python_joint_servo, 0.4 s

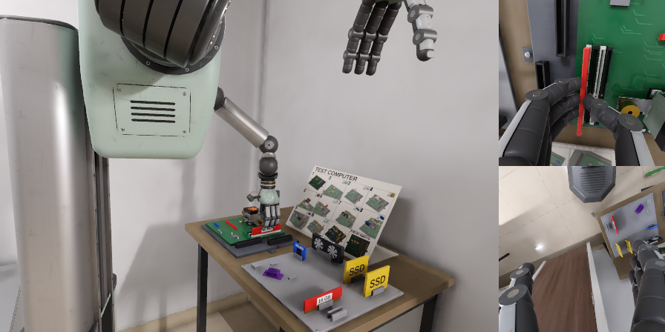R joints 157 31 -116 120 -74 54 83, 385 -144 574, 0 0 -100, 0 100 0, 126, tips 0 -75 145, 23 74 147, 0 74 147, -23 74 147. L joints 64 75 -101 89 -51 -1 32, 404 503 54, 2 -8 -100, -34 94 -8, 0, tips 0 9 143, 23 -8 147, 0 -8 146, -23 -7 146. Torso joints 905. Base. Camera 91 -561 482, 21 96 -18, 98 -20 5
right.servo_j([2.737, 0.549, -2.021, 2.088, -1.294, 0.945, 1.444])
right.gripper.move(0.126)
right.move_thumb(0.000, -0.075, 0.145)
right.move_index(0.023, 0.074, 0.147)
right.move_middle(0.000, 0.074, 0.147)
right.move_ring(-0.023, 0.074, 0.147)
left.servo_j([1.116, 1.314, -1.769, 1.551, -0.889, -0.026, 0.561])
left.gripper.move(0.000)
left.move_thumb(0.000, 0.009, 0.143)
left.move_index(0.023, -0.008, 0.147)
left.move_middle(0.000, -0.008, 0.146)
left.move_ring(-0.023, -0.007, 0.146)
torso.move(0.905)
base.move(0.000, 0.000, 0.000)

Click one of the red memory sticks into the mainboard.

right.servo_j([2.739, 0.551, -2.019, 2.089, -1.295, 0.947, 1.444])
left.servo_j([1.122, 1.321, -1.763, 1.562, -0.906, -0.030, 0.566])
left.move_thumb(0.000, -0.028, 0.115)
left.move_index(0.023, 0.018, 0.133)
left.move_middle(0.000, 0.015, 0.134)
left.move_ring(-0.023, 0.019, 0.132)
